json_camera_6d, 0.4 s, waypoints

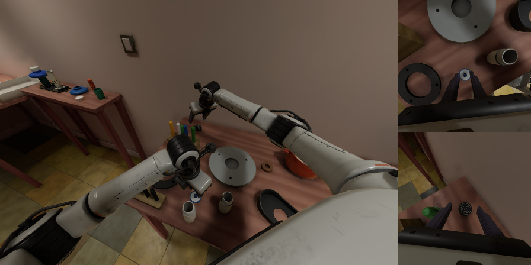R -10 -77 773, -23 35 91, 89 -30 34, 77. L -11 214 498, 10 66 74, 72 47 -52, 32. Base. Head -25 42. Camera 552, 0 -74 -67
{"right": {"position": [-0.010, -0.077, 0.773], "rotation": [-0.389, -0.889, 0.242, 0.893, -0.298, 0.338], "gripper": 0.077}, "left": {"position": [-0.011, 0.214, 0.498], "rotation": [0.690, -0.583, 0.429, 0.717, 0.467, -0.518], "gripper": 0.032}, "base": [0.000, 0.000, 0.000], "head": [-0.432, 0.740]}

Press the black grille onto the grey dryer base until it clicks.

{"right": {"position": [-0.013, -0.063, 0.802], "rotation": [-0.387, -0.892, 0.233, 0.892, -0.299, 0.338], "gripper": 0.077}, "left": {"position": [-0.011, 0.214, 0.498], "rotation": [0.694, -0.579, 0.427, 0.713, 0.473, -0.517], "gripper": 0.032}, "base": [0.000, 0.000, 0.000], "head": [-0.432, 0.740]}
